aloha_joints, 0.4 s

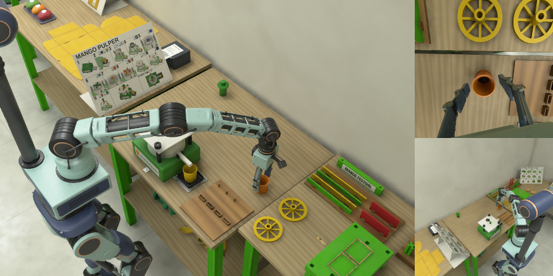R joints 41 72 19 44 -20 66 47, 597 -379 842, -1 0 -100, -96 -28 1, 81. Torso joints 383. Base. Camera -288 -1111 2264, 44 53 -72, 77 -64 0
[0.707, 1.264, 0.326, 0.767, -0.344, 1.156, 0.822, 0.58, 0.383, 0.000, 0.000, 0.000]

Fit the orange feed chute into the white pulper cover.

[0.708, 1.261, 0.326, 0.773, -0.344, 1.151, 0.823, 0.29, 0.383, 0.000, 0.000, 0.000]
